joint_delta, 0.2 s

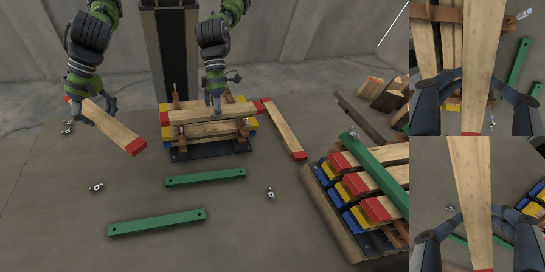R joints -4 -17 118 -32 -77 -126, 395 -258 203, -1 0 -100, -64 77 1, 44, tips 0 -30 144, 12 31 146, -12 31 146. L joints -28 -18 114 -21 -62 -147, 387 96 173, 0 0 -100, 100 1 0, 44, tips 0 30 144, 12 -31 146, -12 -31 147. Torso joints 825. Base. Camera 888 -41 629, -64 14 -75, 19 98 3

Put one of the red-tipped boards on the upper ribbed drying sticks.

R500500501500499500485t500524492i500478494m500481495 L495499482498524507485t500475492i500521495m500521495 B500500500
